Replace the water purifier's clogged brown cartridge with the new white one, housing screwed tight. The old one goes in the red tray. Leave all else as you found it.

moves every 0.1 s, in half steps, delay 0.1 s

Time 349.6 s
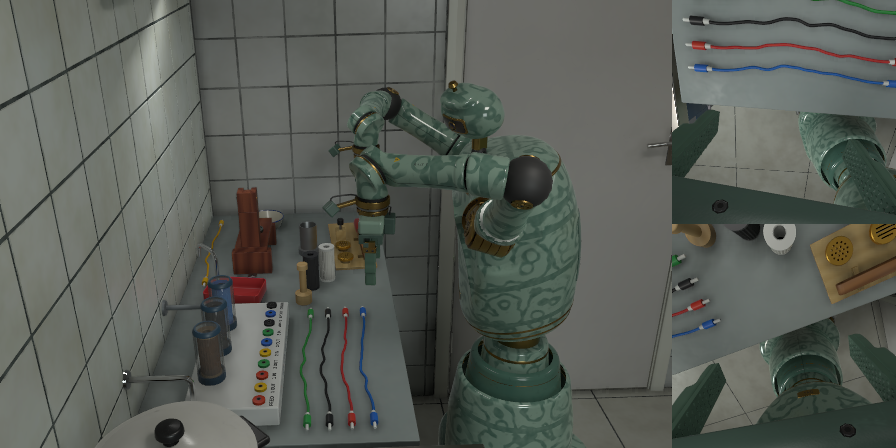C523 R516662659501600500513500599110e532612728 L514658558500600500513500599110e581601531

hold
R502494501 L502494501
R503484499e507484499 L503484499e503488499
R504472500e513468497 L504472500e505468503
R504460500501500503500e518456496 L504462500e507448508
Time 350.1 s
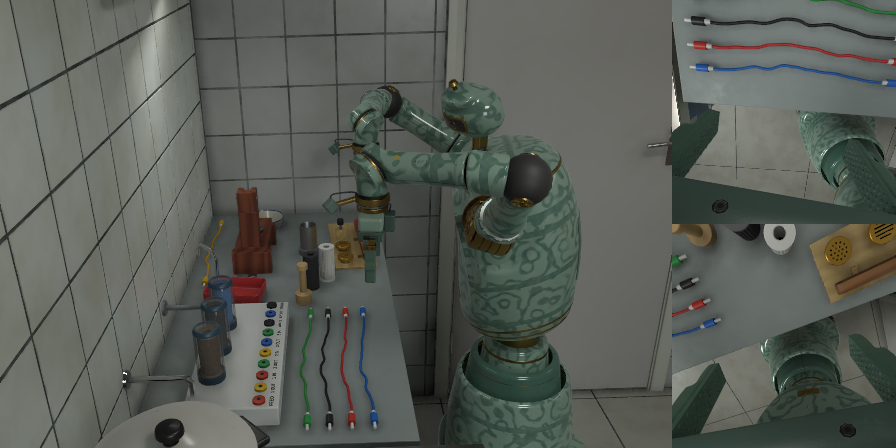C523 R516660659501600500513500599110e532611728 L514655558500600500513500599110e582600531

R504452502e521450495 L504452500499500502500e509440513
R502448501e521448495 L502446501e511440514
R500452500e518454496 L502452501e506446510
R500458500e516456495 L500458500e504450506
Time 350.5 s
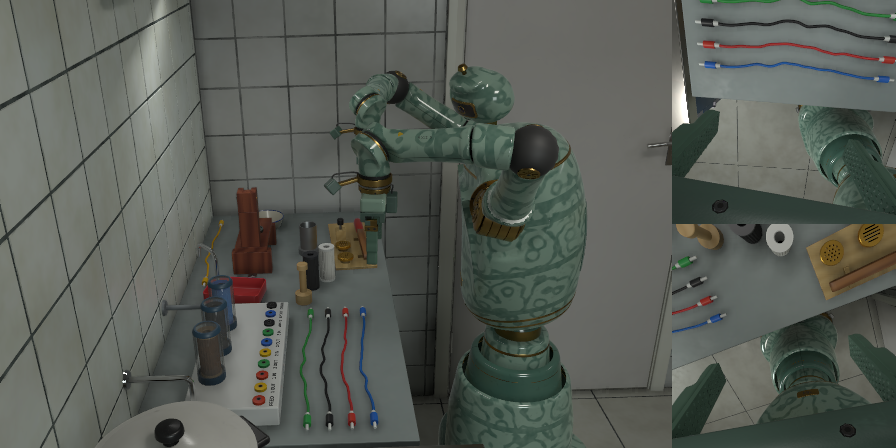C523 R517648659500600500513500599110e538598727 L515644558500600500513500599110e584585534

R500460500e515456496 L500460500e503452504
R502458501e515456496 L502458501e503452504
R502456501e515456496 L502456501e503454504
R500456500e513458496 L500456500e503454504
